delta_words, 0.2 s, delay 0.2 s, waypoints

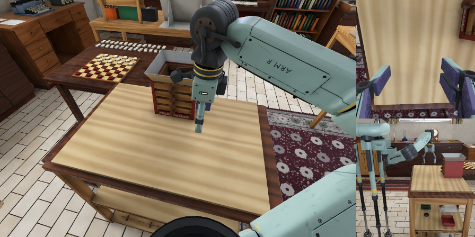R 66 343 344, 0 100 5, 24 -4 97, 79. Base. Camera 538, 0 71 70, 100 0 0

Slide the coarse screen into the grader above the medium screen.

R right 46 up 4 near 30 tipnear 2 open 40 B499500500
